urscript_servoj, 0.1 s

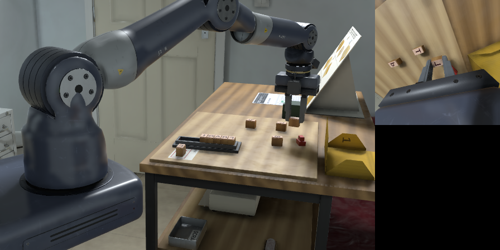R joints 4 75 23 2 78 157, 748 -47 64, 7 2 -100, 32 -95 0, 27. Torso joints 511. Base. Camera -337 -685 405, 69 67 -29, 70 -71 2
servoj([0.0775, 1.3176, 0.3981, 0.0274, 1.3582, 2.7340])
rq_move(193)
set_torso([0.511])
set_base([0.000, 0.000, 0.0000])

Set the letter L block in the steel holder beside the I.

servoj([0.0625, 1.1983, 0.5894, 0.0281, 1.2962, 2.5806])
rq_move(255)
set_base([0.000, 0.000, -0.0004])
